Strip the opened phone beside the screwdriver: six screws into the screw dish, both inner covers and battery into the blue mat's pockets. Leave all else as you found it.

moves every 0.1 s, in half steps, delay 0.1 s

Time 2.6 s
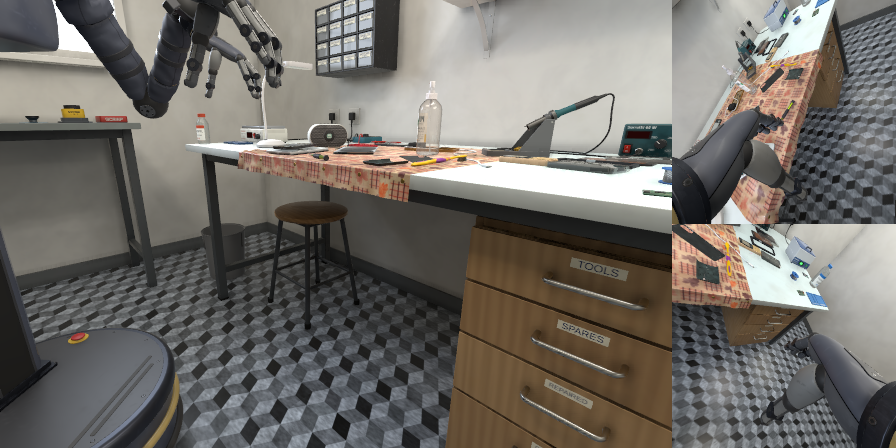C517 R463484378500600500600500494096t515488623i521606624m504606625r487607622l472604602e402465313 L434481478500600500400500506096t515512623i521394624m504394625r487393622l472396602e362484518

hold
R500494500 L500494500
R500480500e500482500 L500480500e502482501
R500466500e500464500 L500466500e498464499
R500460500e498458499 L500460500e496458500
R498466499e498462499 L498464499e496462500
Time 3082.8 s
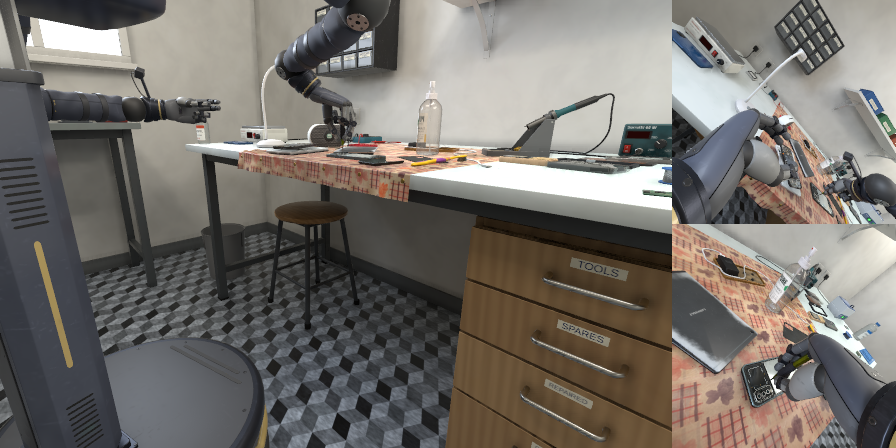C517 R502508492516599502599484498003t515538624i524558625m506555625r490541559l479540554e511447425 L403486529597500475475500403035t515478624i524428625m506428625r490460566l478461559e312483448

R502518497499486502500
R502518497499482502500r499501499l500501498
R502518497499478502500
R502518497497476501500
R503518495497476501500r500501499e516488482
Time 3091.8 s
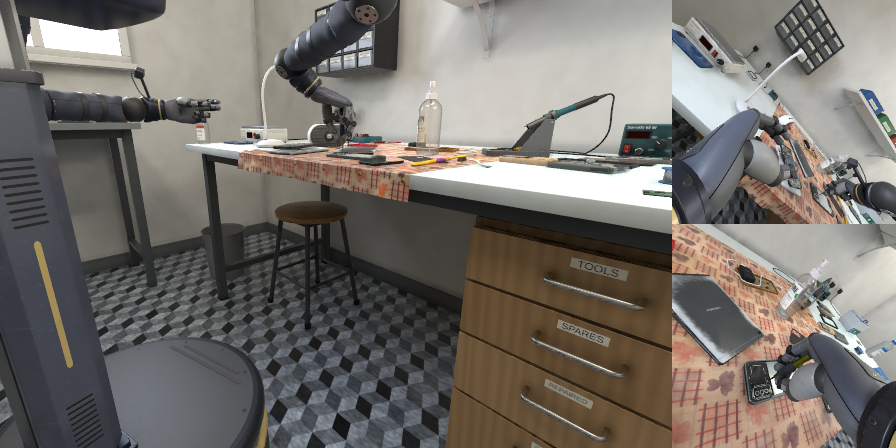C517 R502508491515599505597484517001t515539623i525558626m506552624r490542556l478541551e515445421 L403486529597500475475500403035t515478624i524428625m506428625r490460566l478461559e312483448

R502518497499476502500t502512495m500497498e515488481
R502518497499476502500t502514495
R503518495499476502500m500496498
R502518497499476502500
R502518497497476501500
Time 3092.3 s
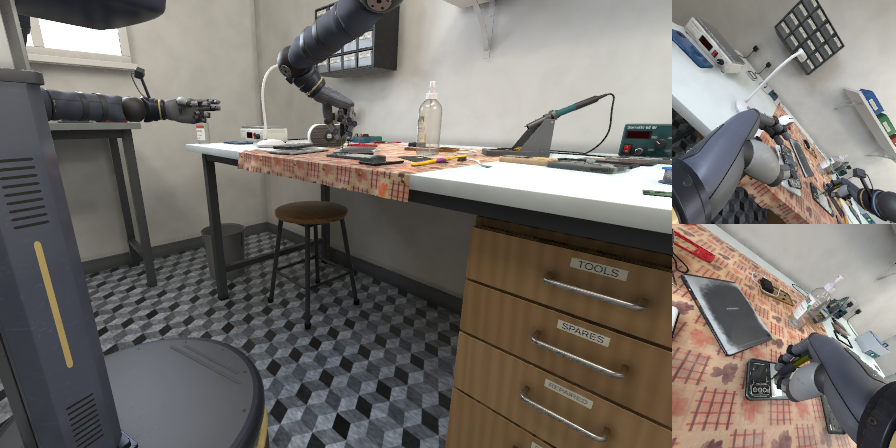C517 R502508491514599508591484538001t515539623i524558625m506552624r490543556l478542551e519442416 L403486529597500475475500403035t515478624i524428625m506428625r490460566l478461559e312483448

R502518497497476501500t503514494
R502518497499476502500
R503518495499476502500
R502518497497476501500
R502518497497476501500e511486483
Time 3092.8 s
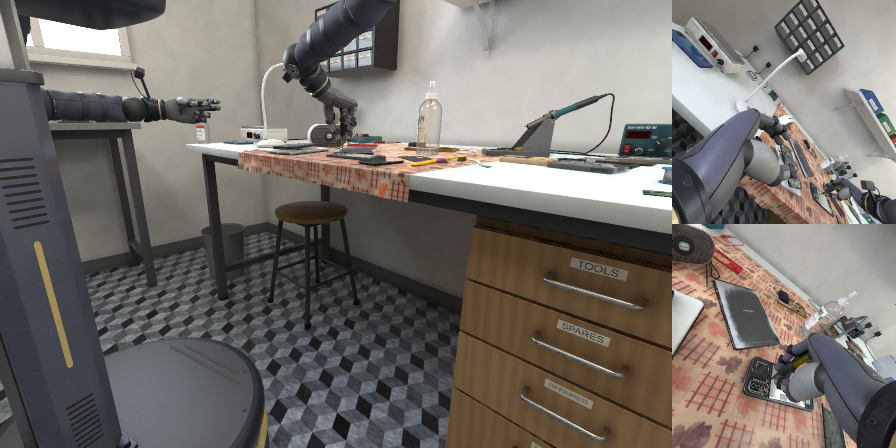C517 R502508491512599511580483557001t515539623i524558625m506552624r490543556l478542551e522439410 L403486529597500475475500403035t515478624i524428625m506428625r490460566l478461559e312483448

R502518497498476503500
R504518498498476503500
R502518497497476501500
R502518497497476501500
R502518497499476502500
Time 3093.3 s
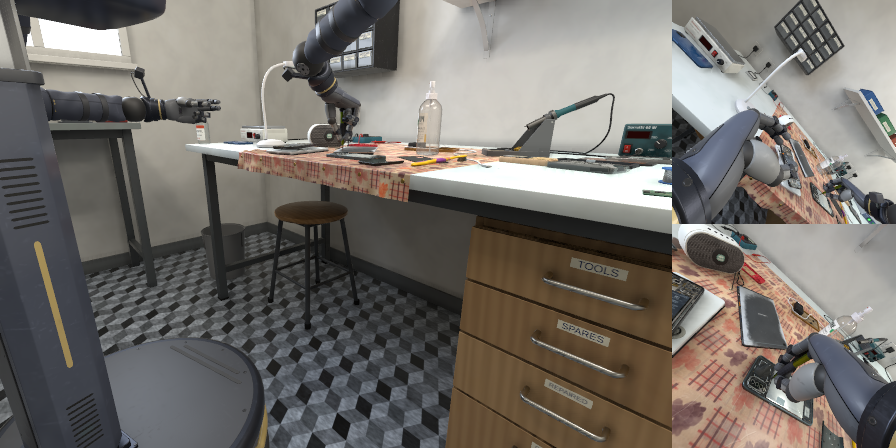C517 R503508491510599513565484574001t515539623i524558625m506551624r490543556l478542551e525435404 L403486529597500475475500403035t515478624i524428625m506428625r490460566l478461559e312483448

R503518495499476502500
R502518497497476501500
R504518498497476501500
R504518498498476503500
R504518498498476503500
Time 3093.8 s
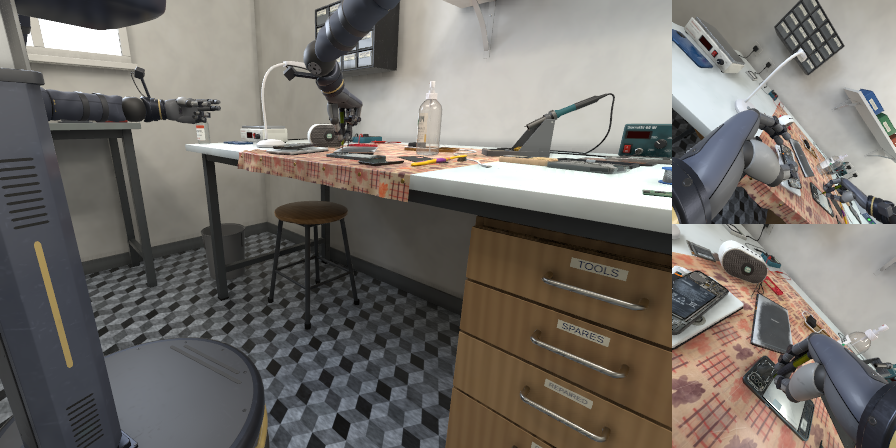C517 R503508491507599515547483587001t515539623i524558625m506551624r490543556l478542551e527432399 L403486529597500475475500403035t515478624i524428625m506428625r490460566l478461559e312483448

R502518497497476501500e505486492
R502518497497476501500
R504518498497476501500
R504516498499476502500
R504516498499478502500
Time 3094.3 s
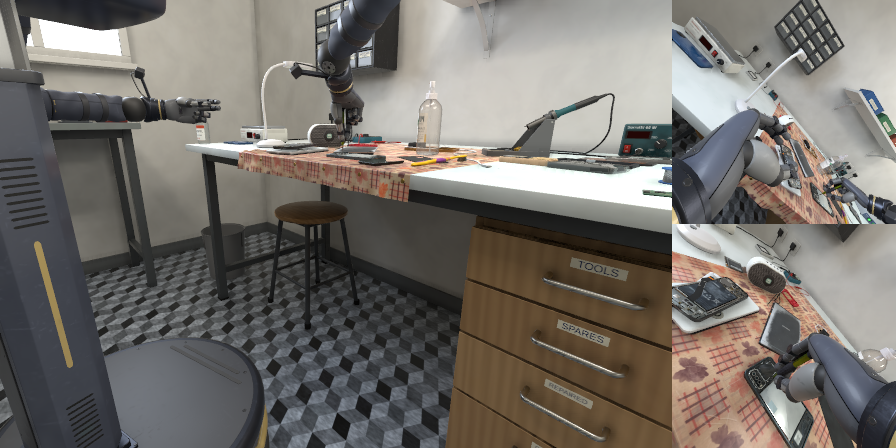C517 R503508491504599516526484595001t515539623i524558625m506551624r490543556l478542551e529428396 L403486529597500475475500403035t515478624i524428625m506428625r490460566l478461559e312483448

R501514498497478501500
R501514498497480501500
R503512499499486502500
R501512498499490502500
R501512498
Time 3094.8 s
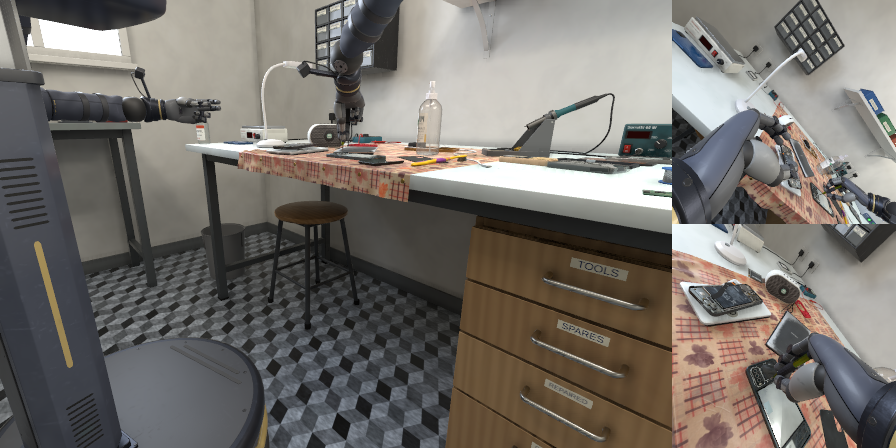C517 R504508491500599516508484598001t515539623i524558625m506551624r490543556l478542551e530424395 L403486529597500475475500403035t515478624i524428625m506428625r490460566l478461559e312483448

Rt502515495i498489496
R500512500498498499500
hold
R501512498
R501512498499500502500
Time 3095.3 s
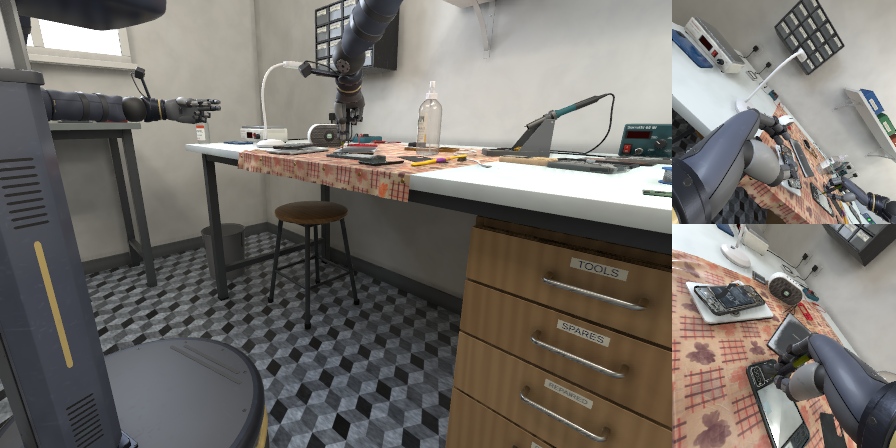C517 R503508491500599516505484599001t515539623i524558625m506551624r490543556l478542551e530423396 L403486529597500475475500403035t515478624i524428625m506428625r490460566l478461559e312483448

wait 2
R500510500t501508497i499495498m500498499
R500508500t500499500i500499500m500499500
Rt500498500i500502500m500502500
R500508500499504502500t500498500i500503500m500503500
R498508499499518502500t500497500i500504500m500505500
